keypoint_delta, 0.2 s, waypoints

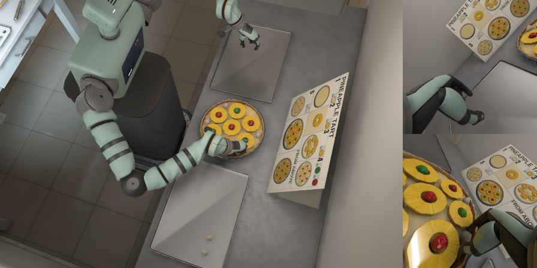R 24 1261 450, 0 100 0, 98 0 20, 12, tips 12 22 104, 12 58 105, 6 37 59. L 89 1158 864, -1 100 0, -95 -1 32, 24, tips 13 -14 105, 13 -65 106, 5 -37 62. Base. Camera 1293, -9 92 39, 100 9 0

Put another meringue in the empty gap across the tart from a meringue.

R500486500493499498507499501t500494500i500503500m500500501 L500500500496500501505500498t501500500i500499500m500500500 B500500500
